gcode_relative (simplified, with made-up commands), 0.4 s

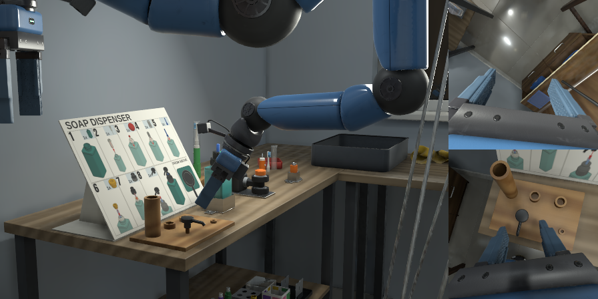R 409 -408 93, 53 -6 -85, -11 -99 0, 56. L 632 94 333, 0 0 -100, 0 100 0, 94. Base. Camera 383 767 386, -2 -99 -15, -100 2 0

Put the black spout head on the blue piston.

T1 G91 G1 X18.2 Y-1.0 Z-18.6 A0.0 B0.0 C0.0 S43.8
